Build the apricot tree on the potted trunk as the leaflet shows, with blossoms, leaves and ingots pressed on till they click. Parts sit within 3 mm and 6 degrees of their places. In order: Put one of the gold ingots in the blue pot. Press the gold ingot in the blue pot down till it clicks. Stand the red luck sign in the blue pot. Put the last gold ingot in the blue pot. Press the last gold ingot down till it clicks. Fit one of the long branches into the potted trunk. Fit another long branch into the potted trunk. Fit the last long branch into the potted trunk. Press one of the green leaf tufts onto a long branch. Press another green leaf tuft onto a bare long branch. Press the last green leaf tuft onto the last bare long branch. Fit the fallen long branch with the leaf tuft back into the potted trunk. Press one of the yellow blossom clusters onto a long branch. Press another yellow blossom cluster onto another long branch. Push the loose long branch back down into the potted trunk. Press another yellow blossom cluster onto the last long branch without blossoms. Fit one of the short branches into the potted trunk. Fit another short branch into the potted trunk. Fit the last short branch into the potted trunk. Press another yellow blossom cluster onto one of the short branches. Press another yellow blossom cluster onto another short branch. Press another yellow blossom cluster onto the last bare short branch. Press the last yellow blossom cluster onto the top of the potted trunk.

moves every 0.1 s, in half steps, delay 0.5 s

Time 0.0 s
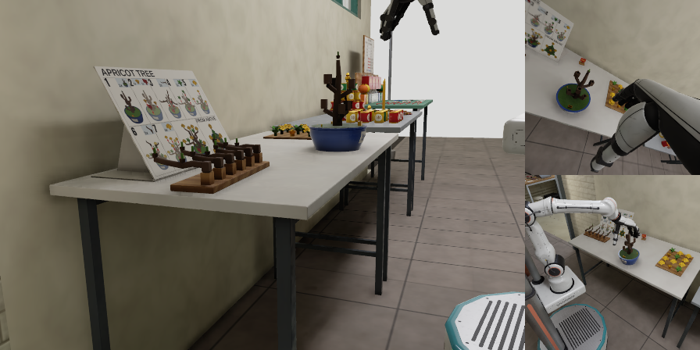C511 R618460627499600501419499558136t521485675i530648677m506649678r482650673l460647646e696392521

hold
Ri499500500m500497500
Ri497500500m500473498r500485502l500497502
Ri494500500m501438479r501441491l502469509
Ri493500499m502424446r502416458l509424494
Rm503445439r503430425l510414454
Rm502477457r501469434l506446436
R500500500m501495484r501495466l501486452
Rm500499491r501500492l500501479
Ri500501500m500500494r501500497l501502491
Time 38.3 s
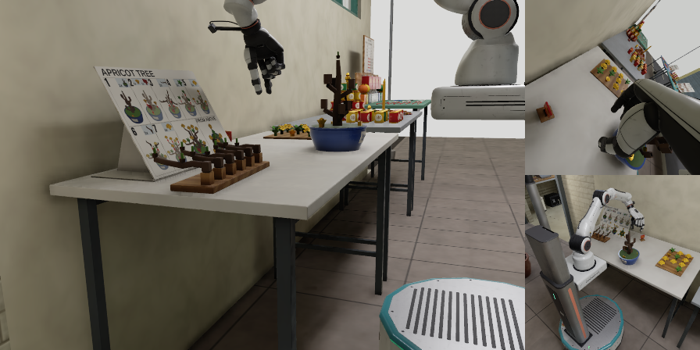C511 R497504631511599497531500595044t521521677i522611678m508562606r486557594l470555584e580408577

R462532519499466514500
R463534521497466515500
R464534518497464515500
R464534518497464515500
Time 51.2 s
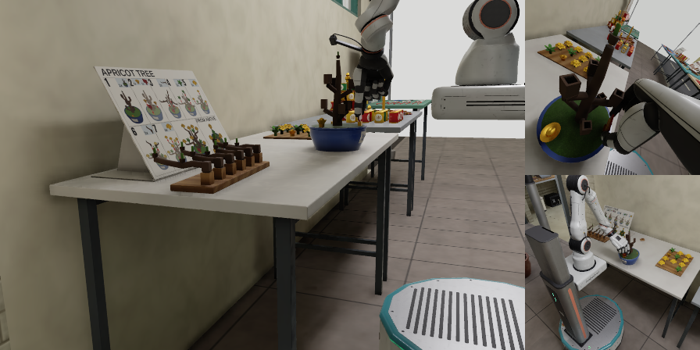C511 R576521617485598511541496591025t521534676i521596678m509564589r485561579l469560572e631374565

Rt500495500i500507500m500499502r500499502l500499502
Rt501496500m500499508
R500490500t501499500i500503499m500497511r500497508l501497507
R502474499m500498510r500498505l502496506
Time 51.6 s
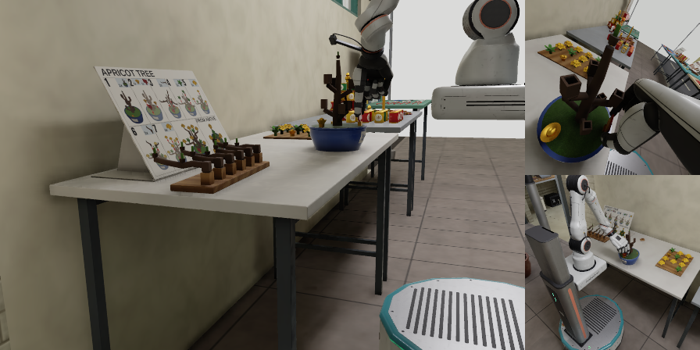C511 R576521617485598511541496591028t520532677i521598679m509564589r485561579l469560572e631374565

R503452498m500500508r501496506l501498507
R507432496m500500503r501497505l501499505
R510414497499498498500m500501503l500501504
R511402499500494500500r500500503l501500503
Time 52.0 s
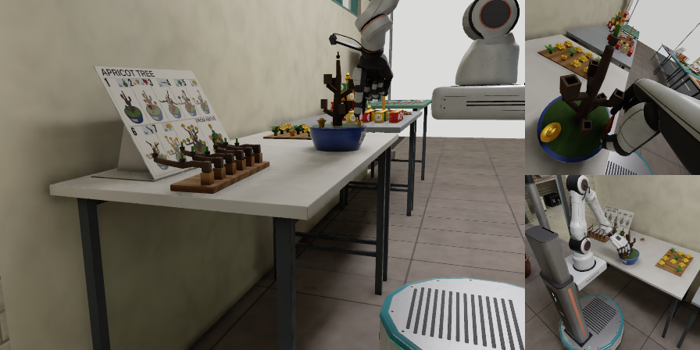C511 R576520617485598511541496591034t521528677i521605678m509562597r486559583l469558575e632373564

R504396507500490500500
R494398515499486498500r499501502
R482402526499484498500
R472406536498480501500r500501502
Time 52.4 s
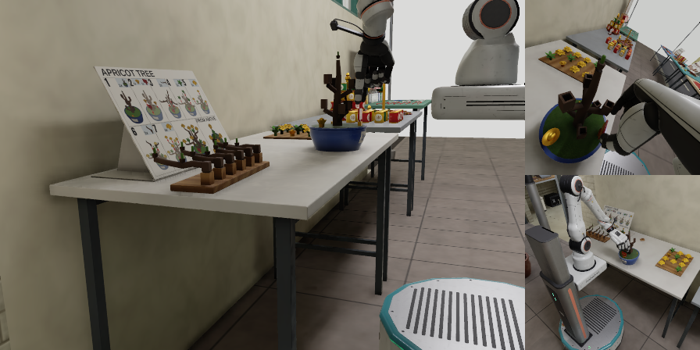C511 R578503617485598511539496592032t521529677i521604678m509561604r487555591l470556583e649372560

R464412546498476501500r500501501
R458420556500474500500
R451434564502472499500
R445444570501468502500
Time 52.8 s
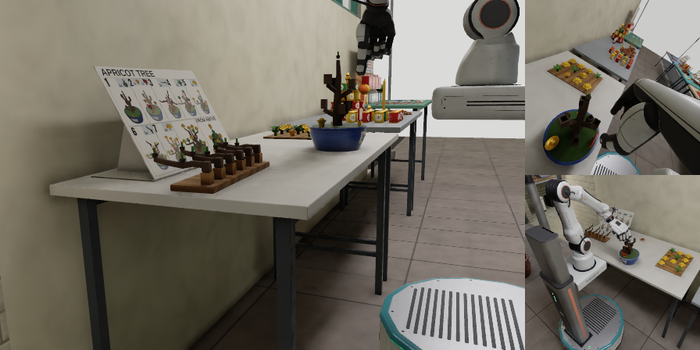C511 R576481620484598508529497596033t521529677i521604678m509562605r486556593l470556585e668374554

R442460576501466502500
R442478581501464502500
R443502582501464502500
R445520586502464503500
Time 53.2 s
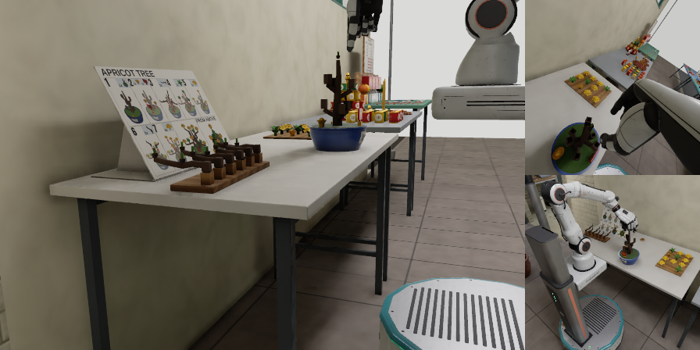C511 R566464633483599503507498600033t521529677i521604678m509562605r486557594l470555585e668374551

R451538585501468506500
R457552582503470505500
R463562576502472503500
R465568572502472503500
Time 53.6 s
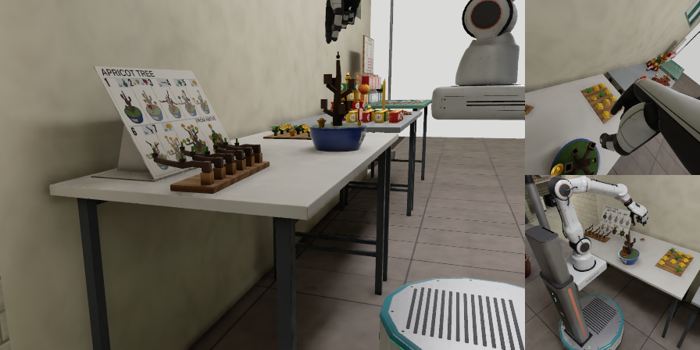C511 R554461648484599498483499598033t521529677i521604678m509562605r486557594l470555585e654372557

R467574571502474503500
R470576570502478503500
R470574570502478503500
R471570571500478504500
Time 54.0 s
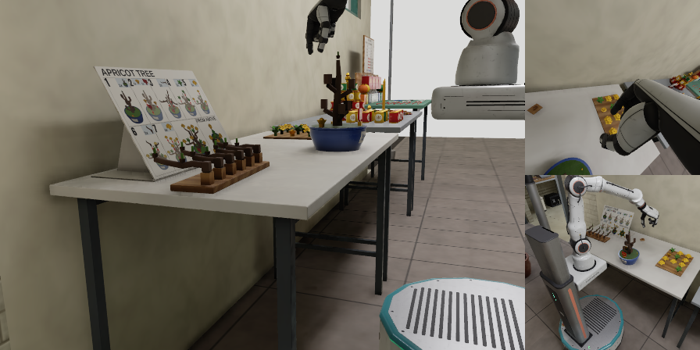C511 R544471665485599493459500591033t521529677i521604678m509562605r486557594l470555585e639373572

R474572572500474504500
R479578569500470504500
R483582564500468504500
R486584561502466503500
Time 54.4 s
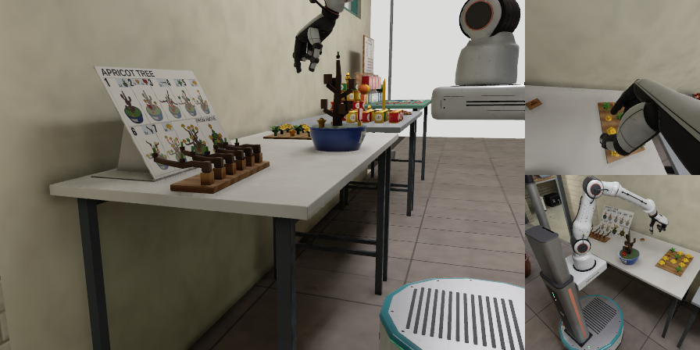C511 R536487681487599490441500581033t521529677i521604678m509562605r486557594l470555585e626380590

R486586556502466503500
R486588552500466504500
R484584546500468504500
R485578538499472503500
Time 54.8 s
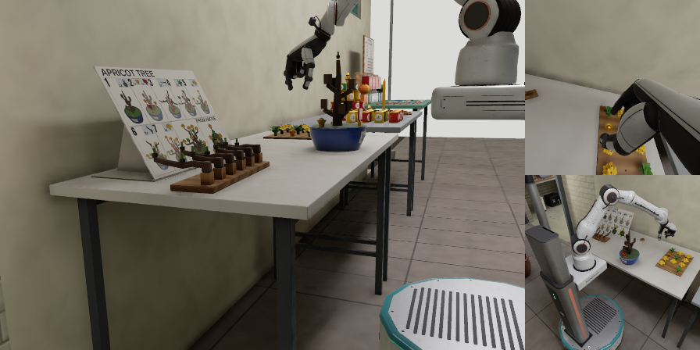C511 R531506699490599486422501563033t521529677i521604678m509562605r486557594l470555585e617395611

R486564528499478503500
R490546515501486502500
R493524504501492502500
R497508499
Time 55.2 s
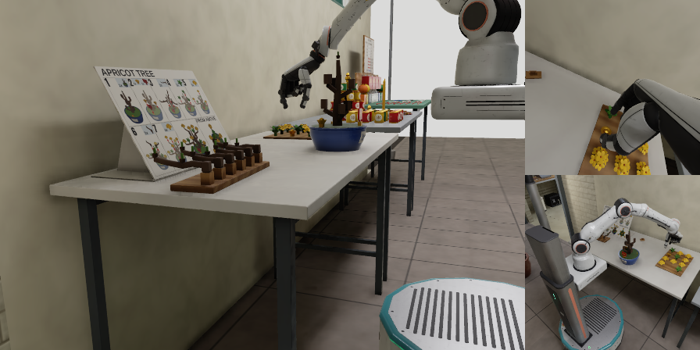C511 R528522709493599484410501543033t521529677i521604678m509562605r486557594l470555585e612417628

hold
hold
hold
hold
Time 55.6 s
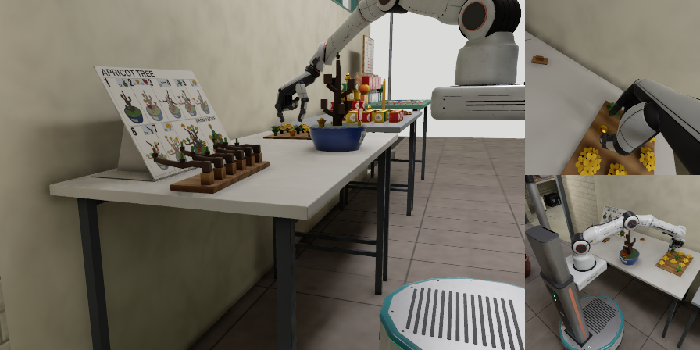C511 R526532714495598483405501531033t521529677i521604678m509562605r486557594l470555585e609434635

hold
R502496495
R501496493
hold
hold
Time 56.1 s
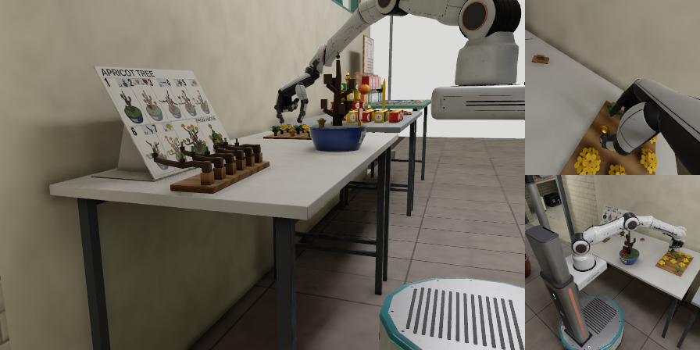C511 R526533714495598483405500531033t521529677i521604678m509562605r486557594l470555585e609434635

hold
R504516500t500505500i500496500
R508532498500502500500
R508536498i500496500
R506528499503502501500t500504500i500496500
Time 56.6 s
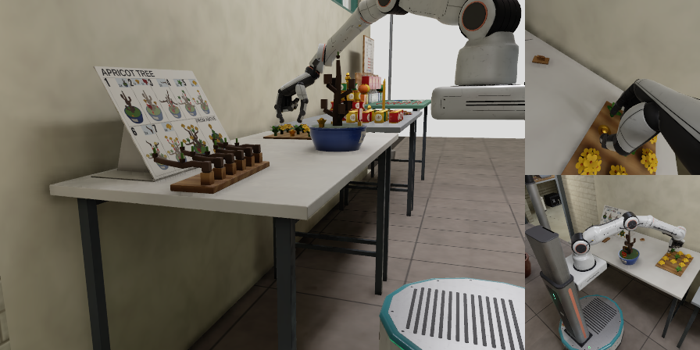C511 R526533713495598483405500531033t521529677i521604678m509562605r486557594l470555585e609433635

R503522498i500496500
R503518498t500504500i500496500
R502510499t500504500i500495500
R501504497t500504500
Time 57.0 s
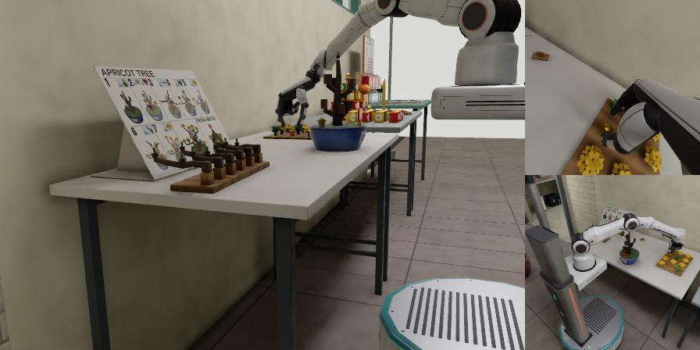C511 R527538714495598483405501531026t521534677i521601678m509562605r486557594l470555585e609436635

R501500497t500504500i500495500
Rt500504500i500495500
Rt500504500i500495500
Rt500499500i500495500
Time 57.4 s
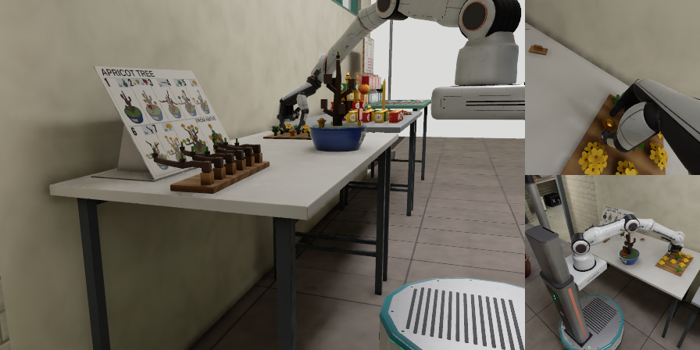C511 R527543714495599484405500532020t521538677i521597678m509562605r486557594l470555585e609438636

Rt500503499i500497499
Rt500507498i501494498m500500497r500501497l500500497
Rt501512497i501492497m500499495r500500496l501500496
Rm500500495r500500496
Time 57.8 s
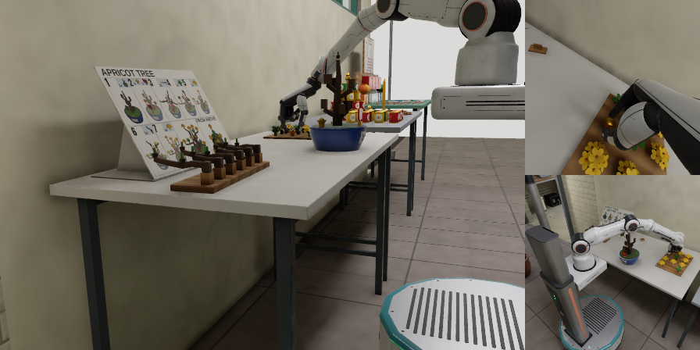C511 R527543714495599484405500532014t522541677i522592678m509562605r486557594l470555585e609438636

R501494497i501492498m500500495r500500496l501501496
R499480498m500500496r500500496
R501464497m500500496r500501496l501501497
R505450488m500500496r500501496l500501497
